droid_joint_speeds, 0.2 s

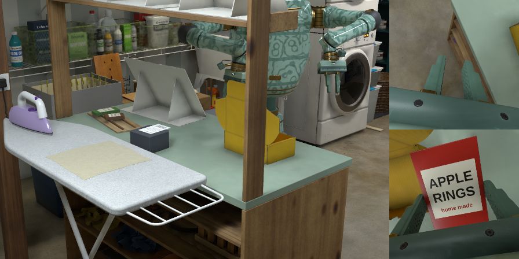R joints 87 44 -93 94 -141 105 76, 515 -275 1000, 10 -18 -98, -85 -53 1, 83. L joints 100 31 -106 95 -134 77 48, 577 137 1044, 45 -2 -89, -3 -100 1, 26. Torso joints 398. Base. Camera 2773 -688 1614, -94 11 -31, 11 99 0

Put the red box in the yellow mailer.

[0.00, -0.01, 0.00, -0.02, 0.00, 0.00, -0.01, 0.29, -0.01, -0.01, 0.00, -0.02, 0.01, -0.01, -0.01, 0.77, 0.000, 0.115, 0.076, 0.00]
